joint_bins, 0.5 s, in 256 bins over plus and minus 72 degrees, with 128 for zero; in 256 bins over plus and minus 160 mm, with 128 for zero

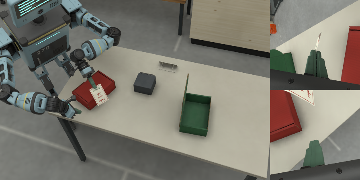R joints 105 28 -71 66 -79 79 -56, 635 -125 139, 0 53 -85, 100 0 0, 0. L joints 102 20 -74 108 -145 93 -18, 585 33 191, 72 -6 -69, -69 7 -72, 0. Torso joints 403. Base. Camera 1586 -365 1445, -51 35 -78, 64 77 -7

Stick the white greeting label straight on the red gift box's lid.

128 128 128 128 128 128 128 0 136 117 117 120 129 132 145 0 129 128 128 128
